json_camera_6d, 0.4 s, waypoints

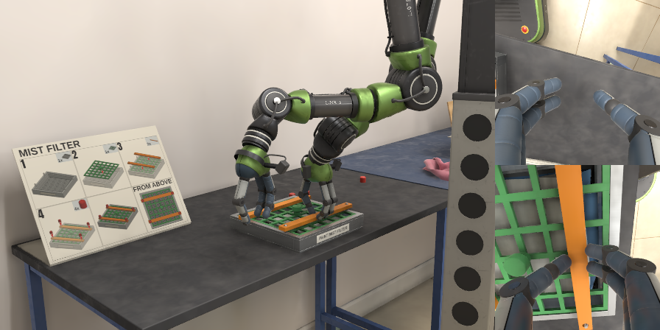R 182 123 1567, 4 97 24, 67 16 -72, 16, tips 0 -16 144, 12 17 146, -12 17 146. L 14 107 1307, 3 97 24, -61 20 -77, 38, tips 0 28 146, 12 -27 147, -12 -27 147. Base. Camera 559, -3 -97 -24
{"right": {"position": [0.182, 0.123, 1.567], "rotation": [0.738, -0.193, 0.647, 0.674, 0.156, -0.722], "gripper": 0.016, "thumb": [0.000, -0.016, 0.144], "index": [0.012, 0.017, 0.146], "middle": [-0.012, 0.017, 0.146]}, "left": {"position": [0.014, 0.107, 1.307], "rotation": [0.792, 0.124, -0.597, -0.610, 0.203, -0.766], "gripper": 0.038, "thumb": [0.000, 0.028, 0.146], "index": [0.012, -0.027, 0.147], "middle": [-0.012, -0.027, 0.147]}, "base": [0.000, 0.000, 0.000]}

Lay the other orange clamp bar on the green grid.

{"right": {"position": [0.182, 0.133, 1.569], "rotation": [0.738, -0.183, 0.649, 0.674, 0.160, -0.722], "gripper": 0.001, "thumb": [0.000, 0.004, 0.135], "index": [0.012, -0.004, 0.137], "middle": [-0.012, 0.000, 0.139]}, "left": {"position": [0.014, 0.106, 1.308], "rotation": [0.792, 0.124, -0.597, -0.610, 0.202, -0.767], "gripper": 0.038, "thumb": [0.000, 0.028, 0.146], "index": [0.012, -0.027, 0.147], "middle": [-0.012, -0.027, 0.147]}, "base": [0.000, 0.000, 0.001]}
